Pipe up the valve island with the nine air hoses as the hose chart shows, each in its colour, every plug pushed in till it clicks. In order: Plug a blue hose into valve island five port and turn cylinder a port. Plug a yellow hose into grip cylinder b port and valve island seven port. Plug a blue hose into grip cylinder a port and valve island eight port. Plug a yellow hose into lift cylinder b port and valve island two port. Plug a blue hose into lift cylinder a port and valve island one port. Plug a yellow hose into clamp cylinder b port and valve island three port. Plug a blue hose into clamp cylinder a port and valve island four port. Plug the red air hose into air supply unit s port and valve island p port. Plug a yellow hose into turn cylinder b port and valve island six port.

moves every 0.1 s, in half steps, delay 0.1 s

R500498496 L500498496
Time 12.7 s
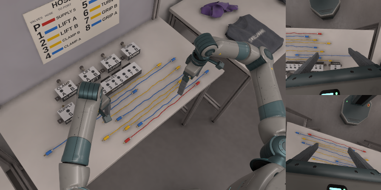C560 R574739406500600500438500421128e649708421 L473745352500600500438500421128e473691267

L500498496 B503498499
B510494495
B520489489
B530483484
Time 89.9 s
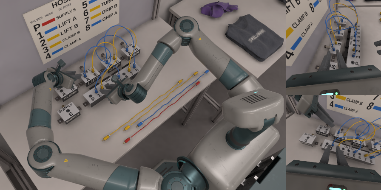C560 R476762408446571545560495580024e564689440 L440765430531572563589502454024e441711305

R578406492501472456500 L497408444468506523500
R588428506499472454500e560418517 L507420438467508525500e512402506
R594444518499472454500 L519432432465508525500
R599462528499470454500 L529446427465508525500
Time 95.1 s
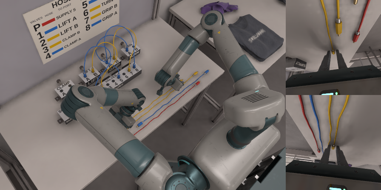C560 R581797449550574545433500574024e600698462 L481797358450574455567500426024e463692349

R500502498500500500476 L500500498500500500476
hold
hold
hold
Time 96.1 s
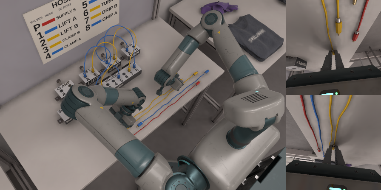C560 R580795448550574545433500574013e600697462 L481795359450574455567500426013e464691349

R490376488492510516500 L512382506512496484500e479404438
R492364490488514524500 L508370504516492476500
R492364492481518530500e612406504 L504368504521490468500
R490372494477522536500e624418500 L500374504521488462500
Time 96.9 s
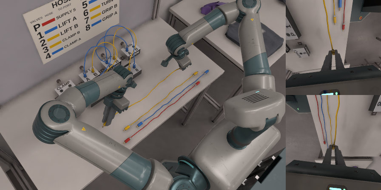C560 R575758446531592523448497585013e627673463 L482759363480593468573492432013e453667319

R424428496477528538500 L435422551523480456500
R410442496479530538500 L423440560525480460500e473528437
R400460494479530538500 L415460564527478463500e475538453
R392474494481530540500 L411474568529478467500e479542470
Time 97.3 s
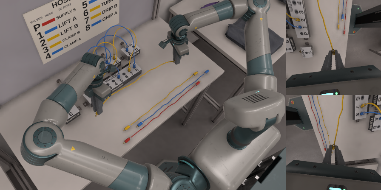C560 R563747445514599508462498593013e635671462 L472747371506598479577482438013e447669304

R386484492485530542500 L413486572531478469500e480546482
R380492488487528544500 L417494574533478473500
R374496482489528544500e472516505 L426498581536478477500
R370498475491528546500 L434500585538478481500
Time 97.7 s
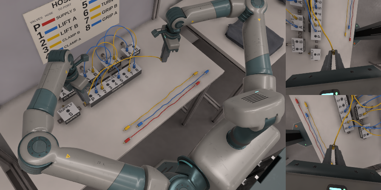C560 R545744444494600498478500598013e633673463 L458744382525597497580477444013e444675299

R367498469495528546500 L444500589542478483500
R365498465497526548500 L450498591544480485500
R365498461499524548500 L456498591546480489500
R367498461499524550500 L458500591546482491500
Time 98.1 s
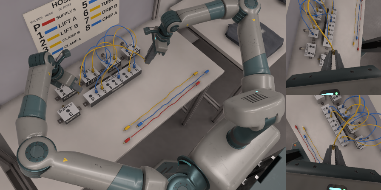C560 R524745440470595498493500600013e628675463 L449744396533592521584481449013e442682298

R371502463501522550500e448524501 L458502589548484493500
R375504468503522552500 L456508587550486495500
R373516467503518550500 L448520587550486495500
R371532469503516550500 L442536585550488497500e492580508
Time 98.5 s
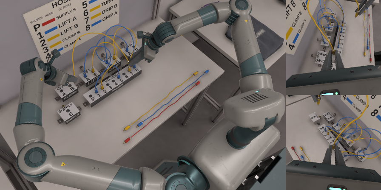C560 R504745435447584504506499600013e620678463 L441745410534582546587490452013e440690297

R376558476503514542500 L438562579542490497500e498586520
R390584482501510534500 L439586569534492499500
R418604488502506522500e432612497 L451606553522496500500
R444616491e446604495 L467616537
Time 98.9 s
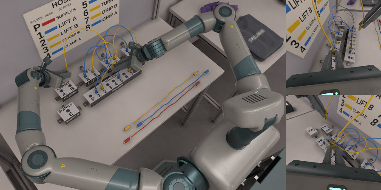C560 R483757432430571510514500599013e605695463 L430757423533569565590498456013e440706300

R470612493e464592495 L486610520
R488602494 L498598510
R498580496 L502574502
R502558498e490546496 L502552500
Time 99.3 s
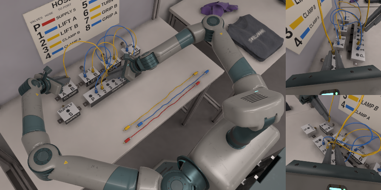C560 R479772431428569510514500599013e601705463 L428772426533567566590500456013e440714303

R502536498e496528498 L504532500
Re496516498
L504506500
hold
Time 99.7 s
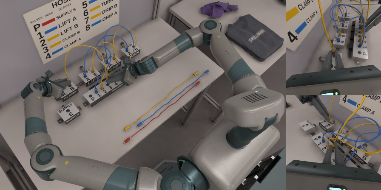C560 R479778431428569510514500599013e600711463 L428778426533567566590500456013e441718304

hold
hold
hold
hold
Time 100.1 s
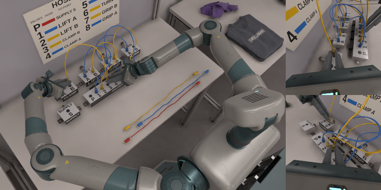C560 R479778431428569510514500599013e600711463 L428778426533567566590500456013e441718304

R504498500 L504496500
R506498502
L506496500
hold
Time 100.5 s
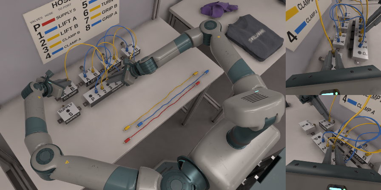C560 R479778431428569510514500599013e600711463 L428778426533567566590500456013e441718304

hold
hold
R502504498500502504500 L502504500502500498500
R504510498 L502510500504500498500
R504516498 L504518500
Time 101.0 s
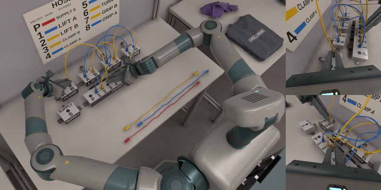C560 R479778431428569510514500599013e601712463 L428778426533567566590500456013e441718304

R502518500500500504500e502516500 L504518500
R502518500e498516498 L504518498
R502518500 L504516500
R504518500 L504516500
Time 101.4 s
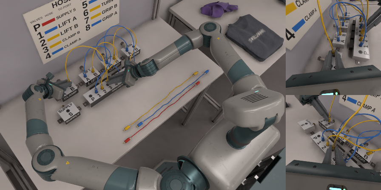C560 R479781431427567510515500599013e602715463 L428782426533566567590500456013e442721304

R504520500 L504520500
R504524500 L502524498
R504532500 L502534498
R502540500 L504540500
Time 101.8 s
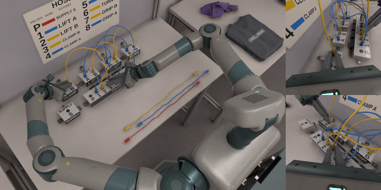C560 R479783431426566511514500599013e602717463 L428783426533565568590501456013e442723305

R502542500500500496500 L504542500
R502542500
L504538500
R504532500
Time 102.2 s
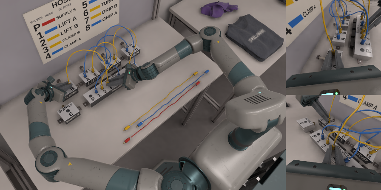C560 R479785431424564511514500599013e602722462 L428785426533564569590501456013e443725306

hold
hold
hold
hold
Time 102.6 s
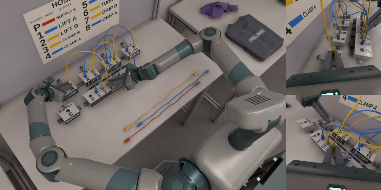C560 R479785431424564511514500599013e603722462 L428785426533564569590501456013e443726306

R504520500e486486498 L504518500
R504508500e488476500 L504508500
R504502500 L504500500
R504496500 L504496500
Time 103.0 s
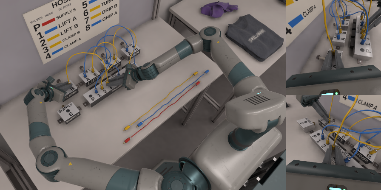C560 R479785431425565511514500599013e602720462 L428785426533565569590500456013e442725306

hold
L504494498
hold
hold
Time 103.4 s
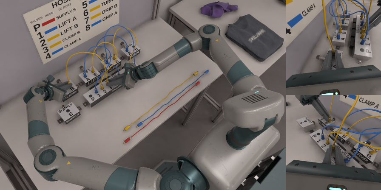C560 R479785431426567510514500599013e601718462 L428785426533566567590500456013e442724305

hold
hold
hold
hold
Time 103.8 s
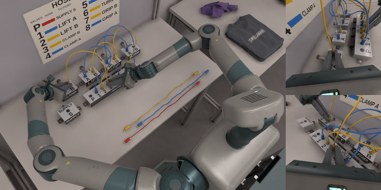C560 R479785431427567510514500599013e601718462 L428785426533566567590500456013e442723305

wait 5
L504496498
hold
hold
hold
R504496500500500500511 L504496498500500500511
hold
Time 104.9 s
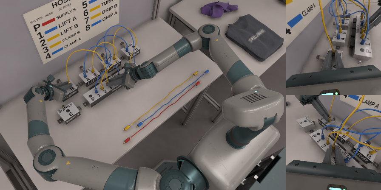C560 R479785431427567510514500599013e601718462 L428785426533566567590500456013e442723305

hold
hold
R504496498 L502498498
R516486496 L496486488
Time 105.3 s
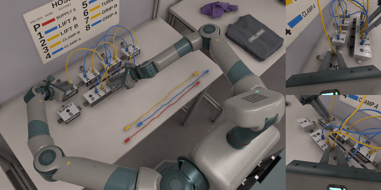C560 R479785431427567510514500599024e602718462 L428785426533566568590500456024e442723305

R532468495 L491470474
R552442493 L483446458
R564418489502500498500e546442517 L479424446498500502500
R572396489502498494500 L475404439496502504500
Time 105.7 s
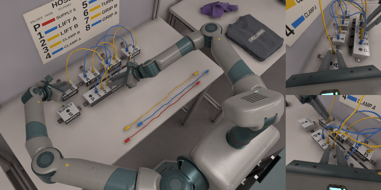C560 R484780431427567510514500599024e607714464 L426780422533566567590500456024e440720299

R574382487504494488500e544382511 L475390437492502508500
R574374491506492480500e538362503 L475382439486504512500
R578372496509488472500e536346493 L483378442478506516500
R590384502509484464500e542348485 L503382444472508519500
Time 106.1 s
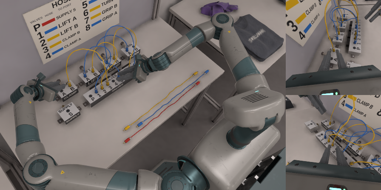C560 R495762429431571511512497599024e614694466 L422764413531570564589502455024e439708293

R604400510511482458500e550360481 L527390443465508525500
R618422520511480454500e558384481 L561410445463508527500
R628442527513480454500e560412483 L589430448461508529500
R633464535513480452500e560434485 L609456454461508529500
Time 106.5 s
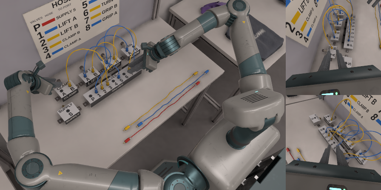C560 R510747431446584510501489599024e623675463 L426748404523584549587505451024e439691290

R635480541513478452500 L619474460461510529500
R637492543513478450500 L625488464461510529500
R637498545513478450500 L627496466459510529500e527424559
R637502545513480450500 L627498466459508527500
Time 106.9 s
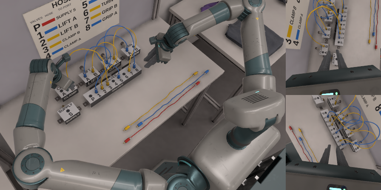C560 R531744438467594512486483598024e633669461 L444744398511595530583508445024e442679294

R637506545513480452500e538482493 L627498466461508527500
R637514545515480452500e534488495 L627498466461508527500
R635520543515480452500e530492497 L627500466461510529500
R635530543515480450500e524500498 L627504466461510529500
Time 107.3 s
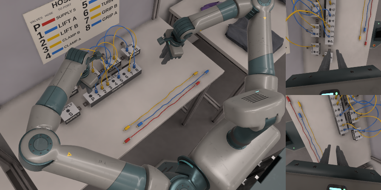C560 R549745444487598515473481594024e638667461 L461744394499599512580508441024e446670302

R631536543515480450500e520506502 L625510466461510529500
R629544543515480450500e512512504 L623520466461508527500
R627550541515480452500e506516504 L621530466461508527500
R623556540515480452500e504522508 L617542468461508527500
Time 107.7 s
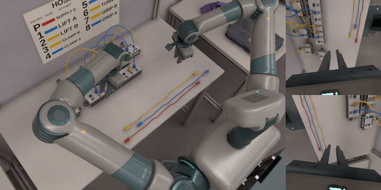C560 R570750451509597523458483589024e643667461 L481745389483598492575508435024e456661320

R621560540515480452500e502526510 L613556468461508529500
R621560540515480452500e498530510 L607568470461508529500
R623562538513480452500 L601578472461510527500
R625564538513482456500 L597588474463508525500
